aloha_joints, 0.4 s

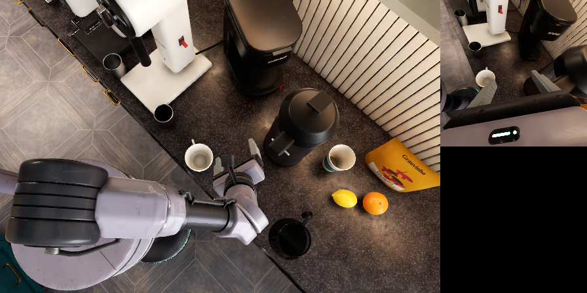R joints 47 24 116 34 66 0, 424 -174 295, 46 47 -75, 89 -29 36, 91. Torso joints 379. Camera 262 -277 1083, 18 18 -97, 71 -70 0
[0.825, 0.412, 2.028, 0.593, 1.152, -0.006, 0.83, 0.379]

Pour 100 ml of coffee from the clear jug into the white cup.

[0.766, 0.403, 2.081, 0.598, 0.866, -0.288, 0.74, 0.379]
